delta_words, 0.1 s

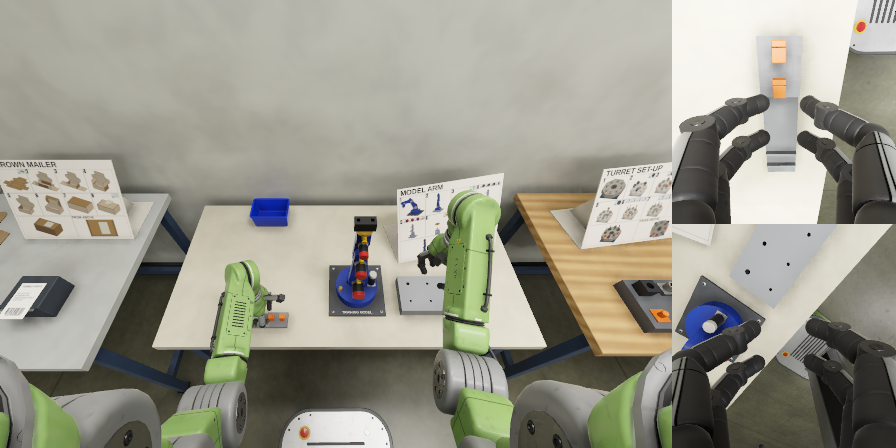R 271 682 360, 0 100 -1, 63 0 -78, 38, tips 18 -27 146, 18 27 147, -18 26 147, -18 -27 146. L -238 900 331, 0 100 -1, -3 -1 -100, 26, tips 18 21 147, 18 -21 147, -18 -21 147, -18 21 146. Base. Head 0 52. Camera 981, 0 79 61, 100 0 0

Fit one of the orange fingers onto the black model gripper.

R right 0 open 1t500500500i500501500m500500500r500500501 L down 6 away 1 close 1t500499500i500499501m500500500r500500501 B500500500
